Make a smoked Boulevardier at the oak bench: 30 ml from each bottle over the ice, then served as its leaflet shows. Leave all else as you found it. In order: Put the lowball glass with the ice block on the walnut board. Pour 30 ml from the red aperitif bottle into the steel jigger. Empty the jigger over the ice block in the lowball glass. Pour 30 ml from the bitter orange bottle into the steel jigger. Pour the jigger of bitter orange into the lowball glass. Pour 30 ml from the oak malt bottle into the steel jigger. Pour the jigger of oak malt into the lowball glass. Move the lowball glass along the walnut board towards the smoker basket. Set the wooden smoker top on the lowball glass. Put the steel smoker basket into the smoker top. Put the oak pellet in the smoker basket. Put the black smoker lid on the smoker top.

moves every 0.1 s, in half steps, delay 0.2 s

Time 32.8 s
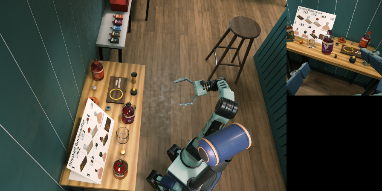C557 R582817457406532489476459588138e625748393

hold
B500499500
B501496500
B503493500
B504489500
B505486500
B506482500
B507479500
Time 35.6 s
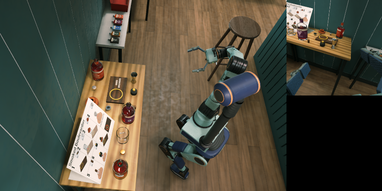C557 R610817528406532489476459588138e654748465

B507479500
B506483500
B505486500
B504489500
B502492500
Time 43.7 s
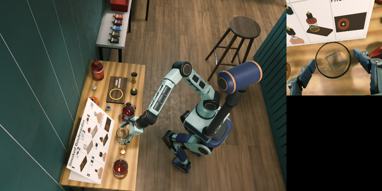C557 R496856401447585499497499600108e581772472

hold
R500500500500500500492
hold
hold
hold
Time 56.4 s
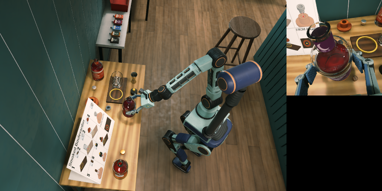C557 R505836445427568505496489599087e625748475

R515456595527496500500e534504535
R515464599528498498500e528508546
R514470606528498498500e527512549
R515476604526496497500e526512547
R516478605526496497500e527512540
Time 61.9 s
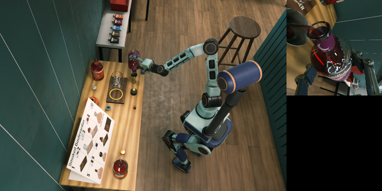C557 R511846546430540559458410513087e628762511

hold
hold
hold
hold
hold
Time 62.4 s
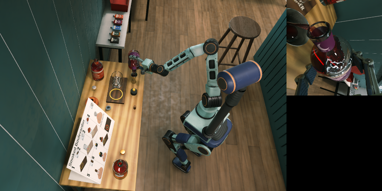C557 R511846546430540559458410513087e628762511

hold
hold
hold
hold
hold
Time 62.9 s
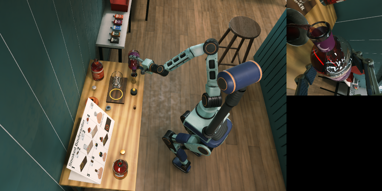C557 R511846546430540559458410513087e628762511

hold
hold
hold
hold
hold
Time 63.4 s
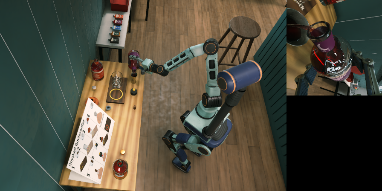C557 R511846546430540559458410513087e628762511

hold
hold
hold
hold
hold
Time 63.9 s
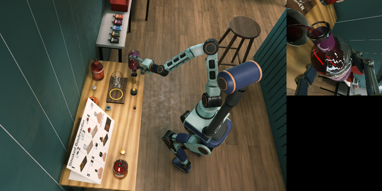C557 R511846546430540559458410513087e628762511

hold
hold
hold
hold
hold
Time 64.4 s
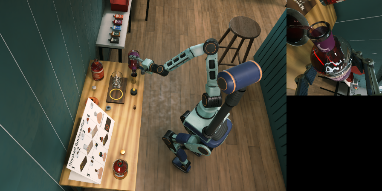C557 R511846546430540559458410513087e628762511

hold
hold
R503496499
R504502497495504506500e503512515
R505508498487508512500
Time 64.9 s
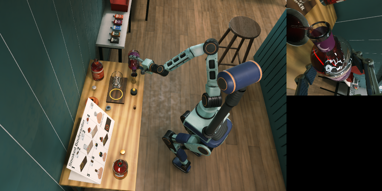C557 R511846546430540559458410513087e628762511

R507510499486508515500
R508508497488508514500
R506504496494506508500
hold
hold
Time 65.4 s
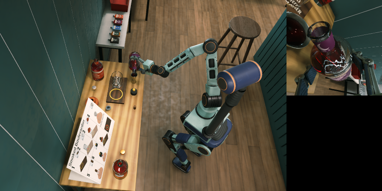C557 R513849545430540559469408526087e629766517

hold
hold
hold
hold
hold
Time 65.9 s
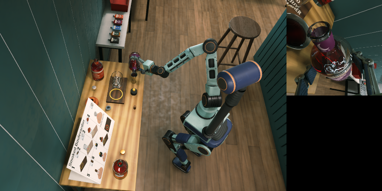C557 R512849545430540559469408526087e629767517

hold
hold
hold
hold
R501496498e504506509
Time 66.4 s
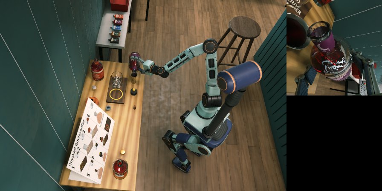C557 R512849545430540559469408526087e629767517

Re512522529
Re518538545
Re519546550
R501496498e519550550
R501496498502498501500e518554549
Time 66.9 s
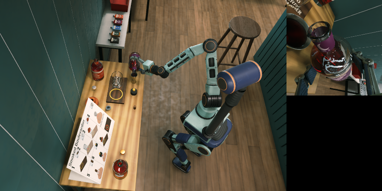C557 R512849545431540560469408526087e631771522

Re517556547
Re510540530
hold
hold
hold
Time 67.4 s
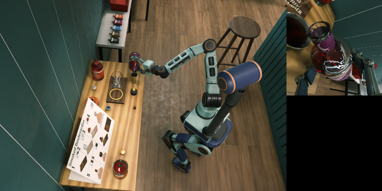C557 R512849546430540559469408526087e635785534

hold
hold
hold
hold
R503478495500500500500
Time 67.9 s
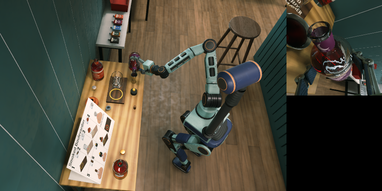C557 R512849545430540559470408526087e635785535

R504458488496502500500
R508436475487504503500
R512426459482504504500e530460472
R513418439477504506500
R511422425472506506500
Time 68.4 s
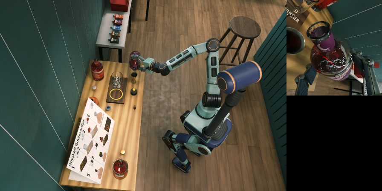C557 R513840542431545557470411534087e638779531

R507432411470506505500
R503444401470506507500e493484483
R498458398471506508500
R494470392472504506500
R492482388472504506500
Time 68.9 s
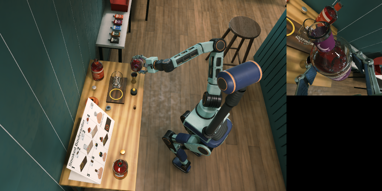C557 R515822519432557546477424561087e642771523

R490488387472506506500
R489494389472506506500
R489496389472504506500e454492481
R491500390472504506500
R489502389473504504500
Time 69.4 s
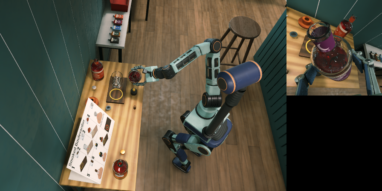C557 R512820488431565532484443581087e632766518

R488508391473506504500
R489516393470506505500
R487528397468506506500e452504480
R488540404468506506500
R486556417468506506500
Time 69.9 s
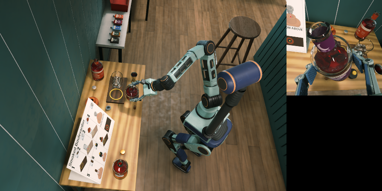C557 R508824458430569517491468594087e619764510

R490566432470504505500
R492566453476504503500e457526505
R496558473481502502500e465528511
R497542487488502501500e479520510
R500526496e487512507
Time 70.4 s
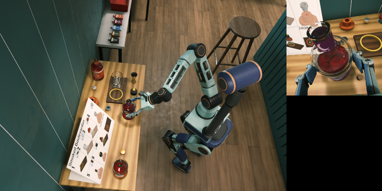C557 R505839440427568502496493600087e606768506

R502520501497500501500e491508504
R504516502e496506504
R504508502e497504501
hold
R502496501
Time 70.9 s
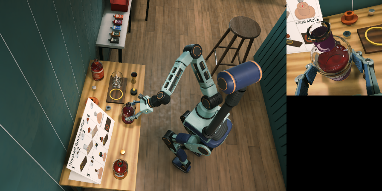C557 R504849438426567498497499600087e601772508

hold
hold
hold
R502498501
R501498503
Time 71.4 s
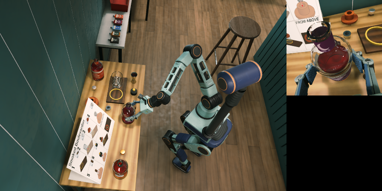C557 R504849438426567498497499600087e601772508

hold
hold
hold
R499502502501502498530
hold
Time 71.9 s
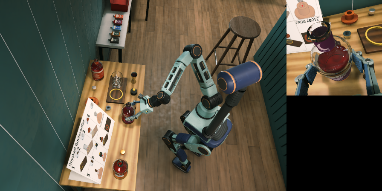C557 R504849438426567497496500600087e601772508

hold
hold
hold
hold
hold
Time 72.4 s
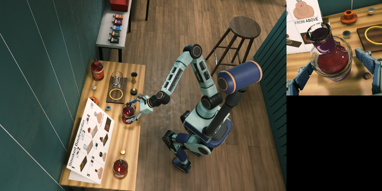C557 R504849438427568498497500600117e601772508

hold
R512484499
R522464500
R530448502
R533442501
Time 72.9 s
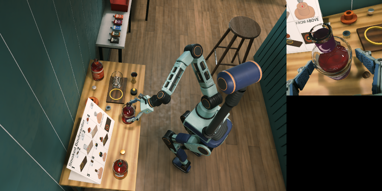C557 R505847438427568498497500600118e602771508

R538438501
R539438502
R539442511499502502500
R540450527501508503460e545500523
R533480559502514505460
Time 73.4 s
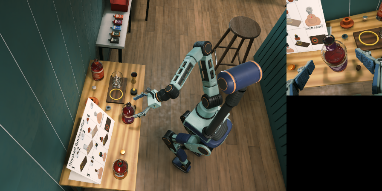C557 R514832439426568498497500600118e615766510

R520512589502520505460
R513526603501522507461
R510530604503520508500
R507532605503520508500
R504530603502520505500e535520529
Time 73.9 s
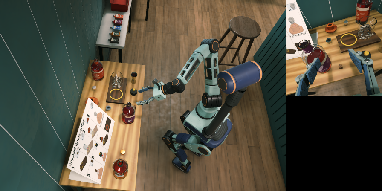C557 R523829460423563511513499599079e628768518

R501530604502522505500e531522527
R498530605503522508500e528518521
R497530604503520508500e524518519
R496528601502520505500e520520519
R496528597502520505500e512522520
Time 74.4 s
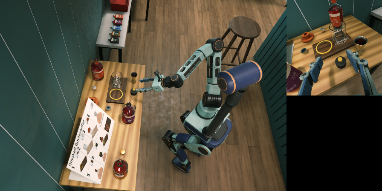C557 R523838488422557526532499595072e639774526

R494524587504518506500
R496520570502514505500
R496512547501510503500
R500506522
R499502506
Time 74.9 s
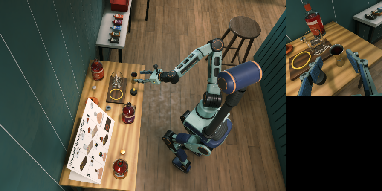C557 R522845512425553539546500589072e643779531

hold
R500500500
R500502500
R492514503
R484528505
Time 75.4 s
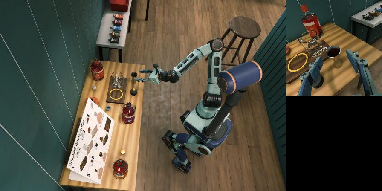C557 R522845513425553540547500588072e643780532

R478538509
R478542511
R477544511
R477542511
R481536511
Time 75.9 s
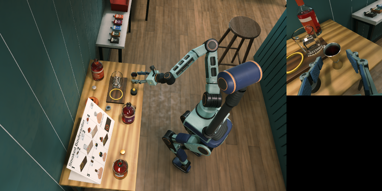C557 R517854516425553540547500588072e636784534

R485530508
R491516504
hold
hold
R501500498500500500460
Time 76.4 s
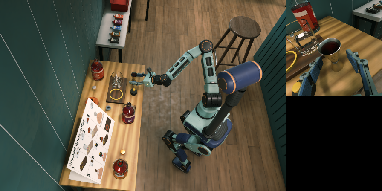C557 R513862518425553540547500588072e630790537

R500500500500500500460
R500500500500500500460
R500500500500500500460
R500500500500500500460
R500500500500500500463
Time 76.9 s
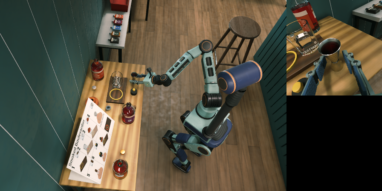C557 R513862518425553540547500588044e630790537

hold
hold
hold
hold
R500486500e507498499
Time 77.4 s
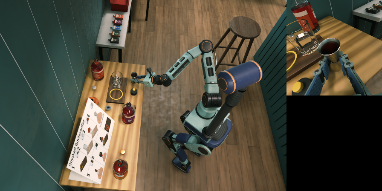C557 R513862518425553540547500588026e630790537

R499470502
R487458507
R474450511502500501500
R460442518504498500500
R452434520
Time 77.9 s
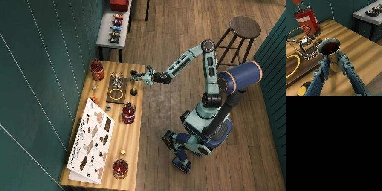C557 R511855519425553540547499588026e632788536

R448434523503498499500
R451436522503496499500
R457442519e486488488
R464452518504498500500e484494492
R473466513
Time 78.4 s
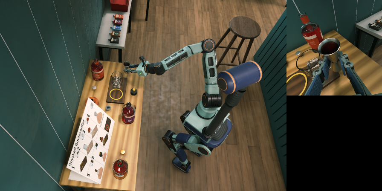C557 R498838525425553540545496589026e629780530

R482476509
R491486504
hold
hold
hold
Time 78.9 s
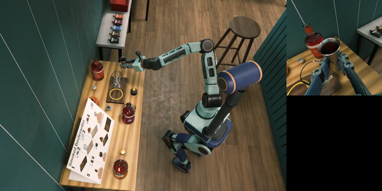C557 R493831527425553540544495589026e626779528

hold
R500500500
hold
hold
R493500487
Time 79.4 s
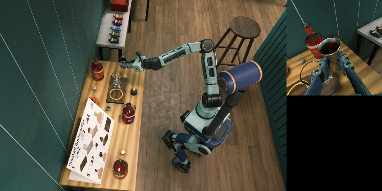C557 R493831527425552540544495589026e626779528

R486500475
R479500467503498499500
R478498464506496496500
R482496473518488491500
R488496489531476482500
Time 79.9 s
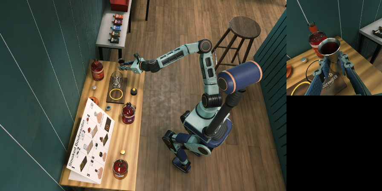C557 R489831522425552540543493590026e622778527

R493504510549464473500e500484487
R497512523565454466500e503484486
R495520527571448462500e502482483
R492522525572448460500e494482481
R486518518574450461500e489484478
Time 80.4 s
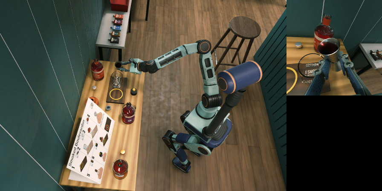C557 R486833523425553540508447584026e619774522

R484510514574448461500
R481498506571448462500
R478486500574448461500
R476478490574450461500e480480465
R475476483571450462500
